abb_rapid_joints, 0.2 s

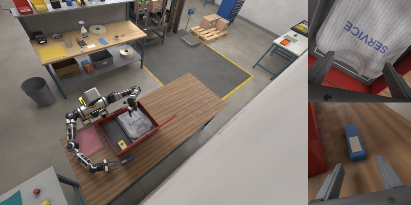R joints 78 24 -68 44 -57 61 -74, 666 -87 45, 29 83 -48, 96 -27 12, 56. L joints 131 66 -90 109 -68 112 -112, 364 304 212, 17 0 -99, -35 93 -6, 85. Torso joints 248. Base. Camera 1020 -156 1512, -40 45 -80, 62 78 13
T_ROB_R: MoveAbsJ [78.3,24.1,-67.6,44.3,-56.6,60.8,-74.1], vmax, fine, tool0;
T_ROB_R: g_MoveTo 55.5;
T_ROB_L: MoveAbsJ [130.7,65.7,-90.5,108.8,-68.1,111.6,-111.9], vmax, fine, tool0;
T_ROB_L: g_MoveTo 85.1;
Set_torso [248.0];
Set_base [0.0,0.0,0.0];

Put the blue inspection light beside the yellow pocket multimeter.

T_ROB_R: MoveAbsJ [78.5,23.9,-67.6,43.7,-56.5,61.3,-74.4], vmax, fine, tool0;
